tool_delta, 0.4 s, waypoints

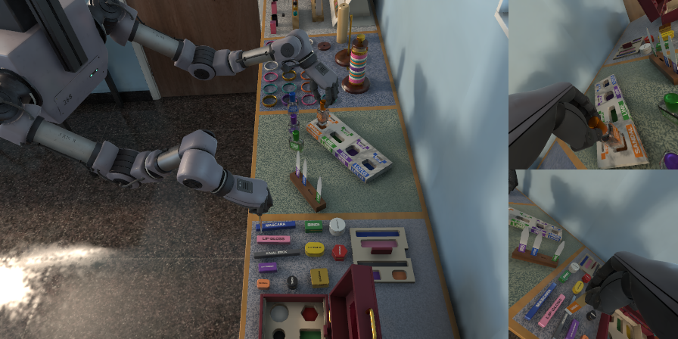R -83 865 594, 9 100 0, 100 -9 3, 0, tips 15 40 124, 21 52 125, 5 50 125, -12 43 56, -28 40 51. L 135 946 1066, 7 100 -7, -75 10 66, 13, tips 14 -32 124, 22 -62 126, 5 -59 125, -11 -55 122, -30 -56 110. Base. Camera 1083, -8 77 64, 99 11 0

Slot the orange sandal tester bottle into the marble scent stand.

R500500500500500500500t500512496i500495498m500495498r500500500l500499501 L500500504500500500487t504480493i499515494m500508496r500500500l500501499
